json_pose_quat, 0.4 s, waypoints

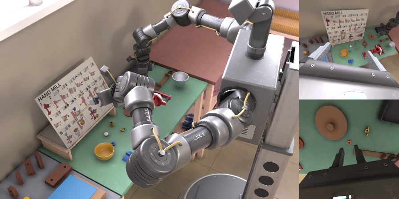R 589 -307 748, -10 -2 -100, 22 -98 -1, 32. L 511 272 1116, 60 -45 -66, -60 -80 0, 110. Base. Camera 37 1094 1908, 27 -71 -65, -93 -36 0
{"right": {"position": [0.589, -0.307, 0.748], "rotation": [0.003, 0.993, 0.108, -0.050], "gripper": 0.032}, "left": {"position": [0.511, 0.272, 1.116], "rotation": [0.131, 0.863, -0.290, 0.393], "gripper": 0.110}, "base": [0.000, 0.000, 0.000]}

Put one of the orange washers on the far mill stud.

{"right": {"position": [0.586, -0.308, 0.697], "rotation": [0.007, 0.993, 0.108, -0.049]}}
